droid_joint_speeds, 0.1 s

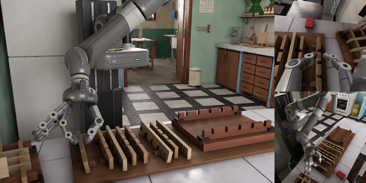R joints -14 66 -59 134 116 74 -55, 491 -307 81, 59 -23 -77, -28 -96 7, 15, tips 0 -21 176, 30 125 157, 0 18 178, -30 125 157. Torso joints 862. Base. Camera 1189 -522 415, -83 50 -26, 51 86 0

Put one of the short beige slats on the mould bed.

[0.05, 0.14, 0.13, -0.05, 0.15, 0.05, -0.07, 0.90, 0.000, 0.000, 0.000, 0.000, 0.000, 0.000, 0.000, 0.000, 0.000, 0.000, 0.000, 0.000, 0.000, 0.000, 0.000, 0.00]
